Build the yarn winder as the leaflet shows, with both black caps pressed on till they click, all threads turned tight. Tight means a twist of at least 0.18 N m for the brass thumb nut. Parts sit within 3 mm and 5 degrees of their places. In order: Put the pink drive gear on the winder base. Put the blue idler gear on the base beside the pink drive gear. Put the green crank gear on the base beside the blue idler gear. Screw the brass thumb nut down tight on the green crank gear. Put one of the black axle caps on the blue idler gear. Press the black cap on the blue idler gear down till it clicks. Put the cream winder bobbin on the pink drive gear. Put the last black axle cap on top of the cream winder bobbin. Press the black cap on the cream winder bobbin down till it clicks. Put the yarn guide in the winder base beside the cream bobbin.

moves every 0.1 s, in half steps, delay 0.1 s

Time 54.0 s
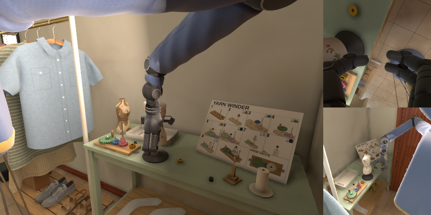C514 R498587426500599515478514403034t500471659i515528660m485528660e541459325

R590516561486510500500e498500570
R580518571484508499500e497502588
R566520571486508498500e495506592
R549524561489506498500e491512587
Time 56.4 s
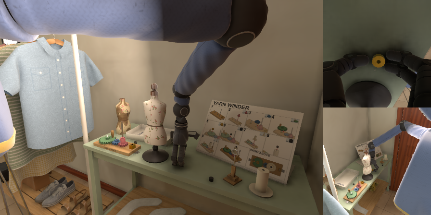C514 R523613446500600500469500405029t500474659i515525660m485525660e538471354

Rt500503500i500495500m500495500
Rt500502500i500495500m500495500
Rt500502500m500495500
Rt500503500i500495500m500495500
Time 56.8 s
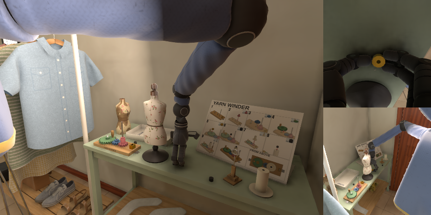C514 R523613446500600500469500405020t500477659i515520660m485520660e538471354

Rt500504500i500495500m500495500
Rt500499500m500500499
Rt500500499i500500499m500499499
Rt500503497i500499498m500498498
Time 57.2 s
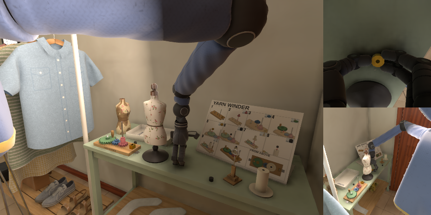C514 R523613446500600500469500405018t500477659i515517660m485518660e538471354

Rt500505497i500499498m500497498
Rt500504498i500498499m500498499
Rm500497499
Ri500497499
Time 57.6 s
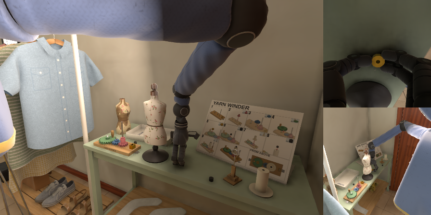C514 R523613446500600500469500405016t500479658i515518659m485517659e538471354

Rt500503499
hold
Rt500504499i500497499m500496499
hold
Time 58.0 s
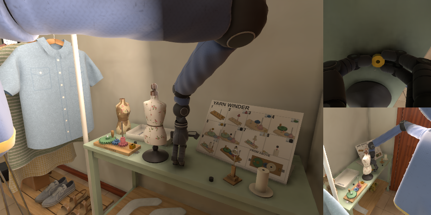C514 R523613446500600500469500405016t500479658i515518659m485517659e538471354

hold
R500496500i500496499
hold
Rt500505498
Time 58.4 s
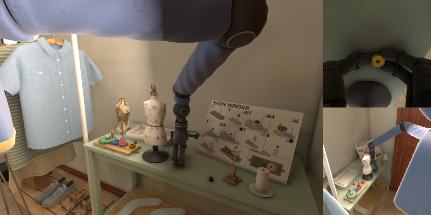C514 R523613446500600500469500405016t500479658i515517660m485517660e538471354

Rm500496498
Ri500496498
R495486496m500495498
R493464493500498500500e505480489
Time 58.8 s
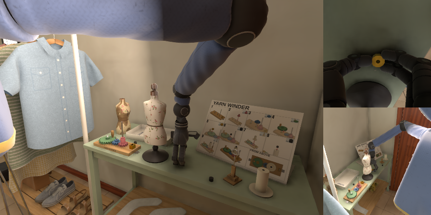C514 R523612445500600500469500405015t500479658i515517660m485517660e539471353

R480452475504494499500i500495498
R460458445509488499500
R443470420512484499500e512488400
R431478417513482501500e508492398
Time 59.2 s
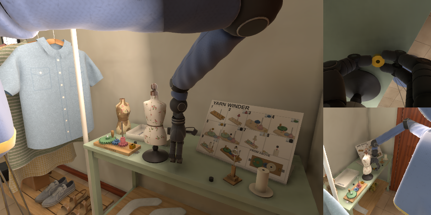C514 R518605438501600504475504403015t500479658i515517660m485517660e540467345

R420482427512480499500e504500413
R409486442512480499500e502508437
R401482468509478499500
R394486492505476497500
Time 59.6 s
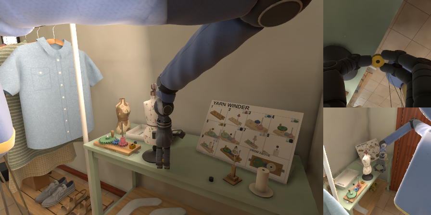C514 R498601423501599514492514401015t500479658i515517660m485517660e541465327

R394486517502476496500
R399488538500478497500e496502591
R402488553498478497500e489494611
R408488561496478498500e484494625
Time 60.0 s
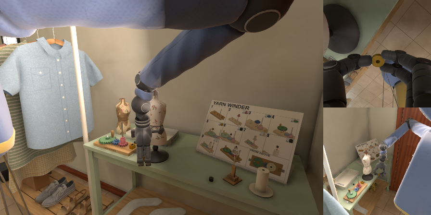C514 R477599430502599515509515402015t500479658i515517660m485517660e540465346

R413488567496480498500e476498625
R416486572496480498500e469494625
R417492569496478498500e462498623
R420486574496478498500
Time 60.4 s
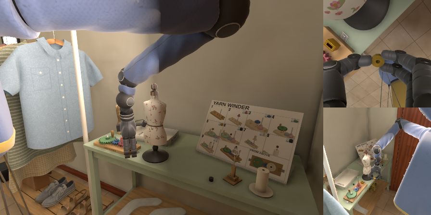C514 R460597445501599512524512404015t500479658i515517660m485517660e533464373

R423488577496478498500
R424488579494478499500
R425488581494478499500
R425486581494478499500e437488604
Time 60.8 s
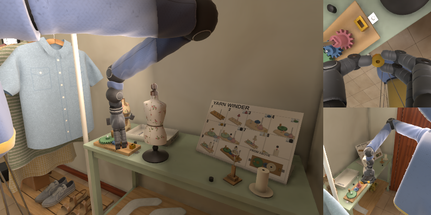C514 R445596459501600509538508408015t500479658i515517660m485517660e525463392

R428486581496478498500e433486599
R430486584496478498500
R433488585494478499500
R438488589494478499500
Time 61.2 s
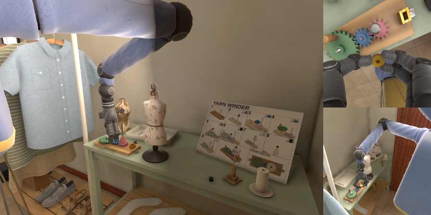C514 R431593477501600505552504415015t500479658i515517660m485517660e510461414

R447492587496478501500
R458496582497480500500
R472502564497486500500
R483512542498490501500
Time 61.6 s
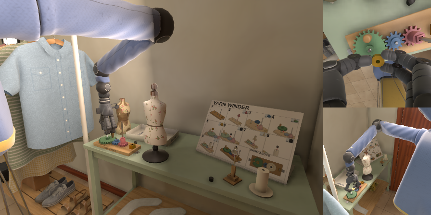C514 R420593496500600500565500424015t500479658i515517660m485517660e494461432

R491516521
R496508508
R498500501502500499500
hold
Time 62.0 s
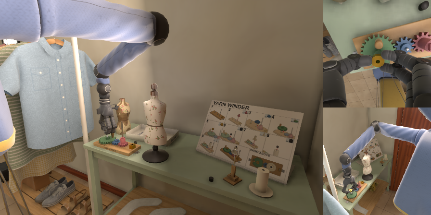C514 R420595499500600500567500426015t500479658i515517660m485517660e492463433

hold
hold
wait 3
R496502498
R496504498
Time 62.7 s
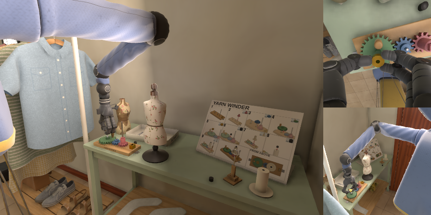C514 R419595499500600500567500426015t500479658i515517660m485517660e492463433

R496506498
R498508497
R498510497
R497508500
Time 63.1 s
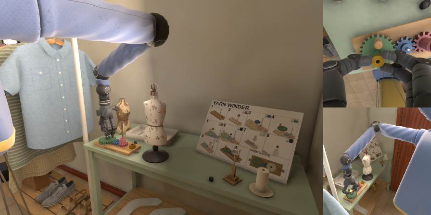C514 R419597498500600500567500426015t500479658i515517660m485517660e492464433

R497508500
R497508500
R497510500
R497510500
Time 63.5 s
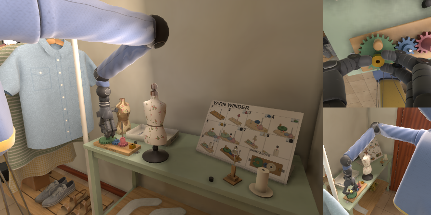C514 R419600498500600500567500426015t500479658i515517660m485517660e492466434

R497506500
R497502500
R497498500
hold
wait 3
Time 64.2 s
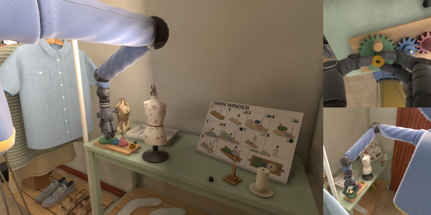C514 R419600498500600500567500426015t500479658i515517660m485516660e492466434

hold
R497498500500542500500t500506498i500494497
R498498501500582500500t500511495i500490495m500491497
R498500501498602501500t500515492i500487493m500488495
R498498501500604500500
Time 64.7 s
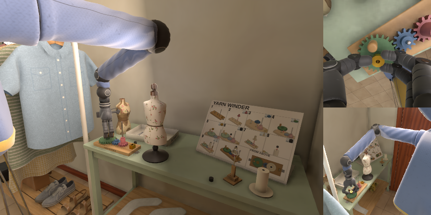C514 R419600498500600500535500406014t500480658i515516659m485516660e493470433

R497498500499604498500t500515492i500487493m500488494e505540494
R497498500499602498500
R497498500500602500500
R497498500500604500500
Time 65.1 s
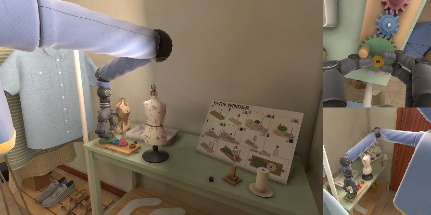C514 R420600498500600500453500412013t500480658i515516659m485515660e495481430

R497498500500604500500e501532494
R497498500499602498500
R496498501499602498500
R496498501500600500500
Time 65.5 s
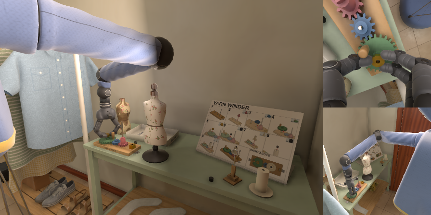C514 R420600498500600500409500460013t500480658i515516659m485515660e496485429

R496498501500596500500
R496498501500594500500
R496498501500592500500e496490505
R496498501500592500500e497478507
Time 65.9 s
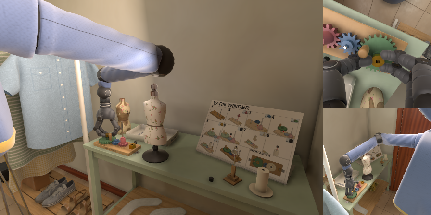C514 R420600498500600500407500536013t500480658i515516659m485515659e496492427

R496496501500596500500
R496496501498596501500e499522496
R496498501498594501500e498492504
R494496502500592500500
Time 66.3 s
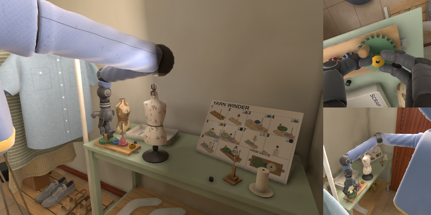C514 R420601497500600499451500587013t500480658i515516659m485515659e496491427

R494496502500594500500e499510498
R495496503500596500500
R495496503500594500500e496516501
R495496503500592500500e497486507
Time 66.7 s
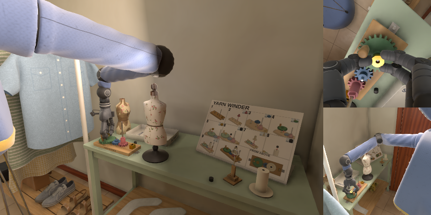C514 R420600497500600500518500598013t500480659i515516659m485515659e496494426

R497496502500564500500
R497496502500528500500
R497496502500506500500
hold
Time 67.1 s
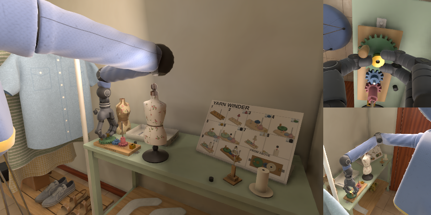C514 R419600497500600500545500589013t500480659i515516659m485515659e496492427

R497498500500500500500
hold
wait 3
Rt500508496i500494497m500494498e498490504
R497496502500498500500t500499500i500499500m500499500e499478506
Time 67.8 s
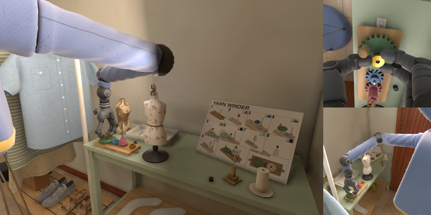C514 R419601497500600499545501589013t500480659i515516659m485515660e496491427

Rt500498500i500501500m500501500e497474510
R497498502500490500500t500498500i500503500m500503500e499476506
R497498500500456500500t500497499i500504499m500504499e495466511
R499498498500420500500t500496500i500506500m500507500
